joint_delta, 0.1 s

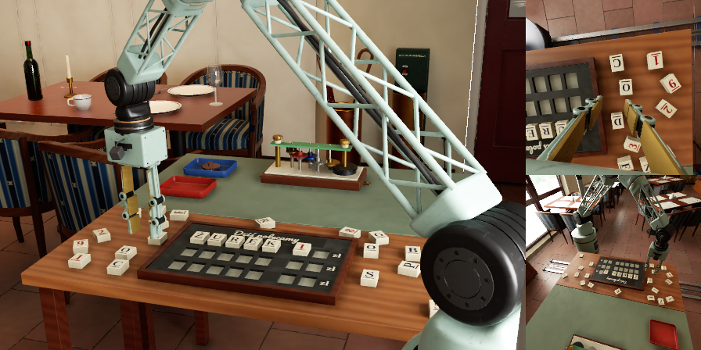R joints 29 46 88 -1 48 76, 785 -420 73, -2 0 -100, 97 -26 -2, 56. Torso joints 12. Base. Camera 79 854 690, 29 -90 -33, -95 -30 -2

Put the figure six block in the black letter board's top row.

R476537418507535703500 B500500500
